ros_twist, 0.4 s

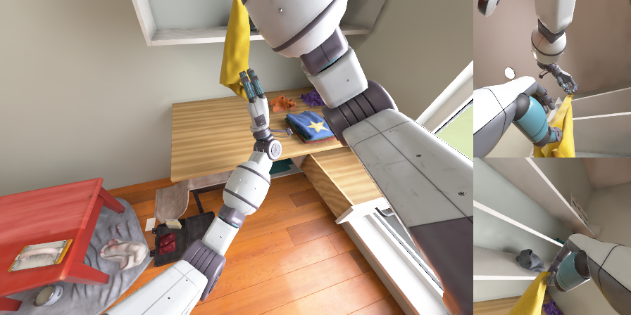R 854 -25 1385, 65 -12 -75, 68 -34 64, 0, tips 22 49 153, 26 65 155, 6 59 154. L 797 -47 1140, 83 28 48, 55 -26 -80, 44, tips 21 -26 153, 29 -91 154, 6 -90 154. Base. Head 0 46. Camera 229 0 1350, 69 0 -72, 0 -100 0

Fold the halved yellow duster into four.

right_twist: {linear: {x: 0.000, y: 0.000, z: 0.000}, angular: {x: 0.00, y: 0.00, z: 0.00}}
right_gripper: {position: 0.000}
right_thumb: {thumb_x: 0.000, thumb_y: 0.000, thumb_z: 0.000}
right_index: {index_x: 0.000, index_y: 0.000, index_z: 0.000}
right_middle: {middle_x: 0.000, middle_y: 0.000, middle_z: 0.000}
left_twist: {linear: {x: 0.015, y: 0.004, z: 0.003}, angular: {x: -0.01, y: 0.00, z: 0.00}}
left_gripper: {position: 0.044}
left_thumb: {thumb_x: 0.000, thumb_y: 0.000, thumb_z: 0.000}
left_index: {index_x: 0.000, index_y: 0.000, index_z: 0.000}
left_middle: {middle_x: 0.000, middle_y: 0.000, middle_z: 0.000}
cmd_vel: {linear: {x: 0.000, y: 0.000}, angular: {z: 0.000}}
head: {pan: 0.00, tilt: 0.00}
